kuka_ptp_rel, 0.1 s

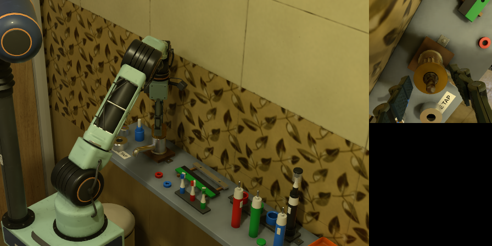R joints 4 37 39 86 -24 66 -93, 533 205 123, 0 0 -100, -74 -67 0, 66. Torso joints 286. Base. Camera -741 -1078 1181, 64 58 -50, 69 -73 3

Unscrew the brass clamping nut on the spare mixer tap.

PTP_REL {A1 -1.63, A2 -0.72, A3 -2.53, A4 -0.01, A5 1.56, A6 -0.41, A7 9.30}
